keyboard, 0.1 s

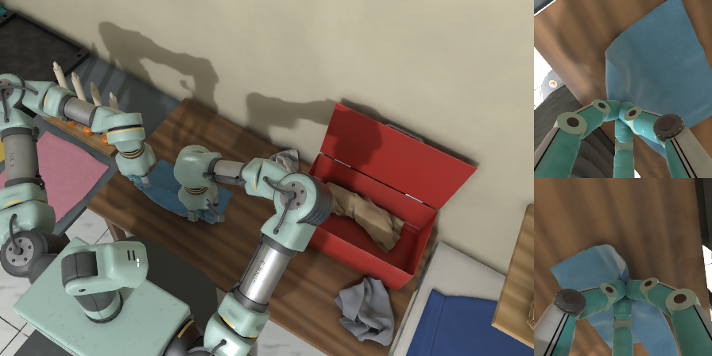R -64 1115 567, 4 100 6, -98 5 -17, 1, tips 0 -5 146, 7 7 146, -9 5 146. L -220 1088 639, 3 100 6, 50 -7 87, 0, tips 0 2 148, 6 -5 148, -7 -3 144. Base. Camera 1232, 9 85 52, 99 -10 0

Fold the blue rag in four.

R> d1 f5 w4 z27 L> d1 f5 w4 z34
